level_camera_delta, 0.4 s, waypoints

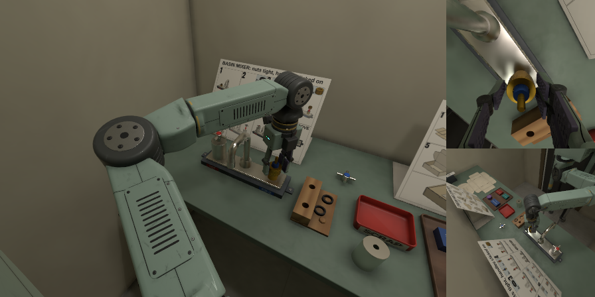R 156 448 455, 0 100 0, 93 0 37, 48. Base. Head 31 40. Camera 524, 0 64 77, 100 0 0

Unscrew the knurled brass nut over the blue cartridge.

R500500500500601500500 B500500500
